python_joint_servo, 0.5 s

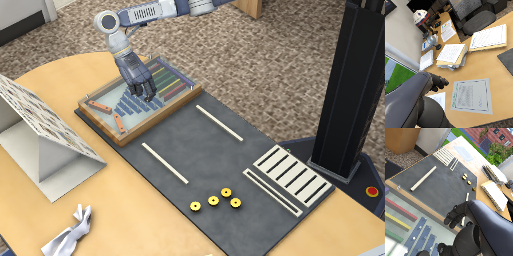R joints 76 60 -61 55 85 -103 -102, 404 -486 103, 1 0 -100, 23 97 1, 36, tips 15 21 124, 23 72 125, 6 72 125, -10 40 65, -22 39 59. L joints 74 82 -32 115 83 -115 29, 370 333 414, 0 0 -100, -100 0 0, 96, tips 15 12 123, 21 -106 124, 4 -106 125, -13 -107 122, -28 -104 102. Torso joints 554. Base. Camera 1179 297 1189, -52 -40 -76, -58 82 -4
right.servo_j([1.325, 1.044, -1.056, 0.954, 1.490, -1.793, -1.788])
right.gripper.move(0.036)
right.move_thumb(0.015, 0.021, 0.124)
right.move_index(0.023, 0.072, 0.125)
right.move_middle(0.006, 0.072, 0.125)
right.move_ring(-0.010, 0.040, 0.065)
right.move_little(-0.022, 0.039, 0.059)
left.servo_j([1.287, 1.428, -0.562, 2.008, 1.451, -2.014, 0.502])
left.gripper.move(0.096)
left.move_thumb(0.015, 0.012, 0.123)
left.move_index(0.021, -0.106, 0.124)
left.move_middle(0.004, -0.106, 0.125)
left.move_ring(-0.013, -0.107, 0.122)
left.move_little(-0.028, -0.104, 0.102)
torso.move(0.554)
base.move(0.000, 0.000, 0.000)

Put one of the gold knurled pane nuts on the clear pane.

right.servo_j([1.201, 0.920, -1.086, 1.238, 1.423, -1.539, -1.292])
right.move_middle(0.006, 0.073, 0.125)
right.move_ring(-0.010, 0.041, 0.066)
right.move_little(-0.022, 0.040, 0.059)
left.servo_j([1.287, 1.428, -0.562, 2.009, 1.451, -2.014, 0.502])
